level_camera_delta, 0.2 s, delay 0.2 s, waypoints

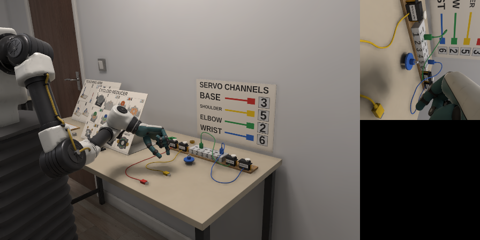R -79 407 987, 48 68 -55, 76 0 66, 13, tips 15 27 125, 15 67 125, 6 44 74, -10 40 66, -22 39 60. Base. Camera 492, -1 27 96, 100 4 0

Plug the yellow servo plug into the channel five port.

R499564500500499500499t500500500i500500500m500500500r500500500l501500499 B500501500
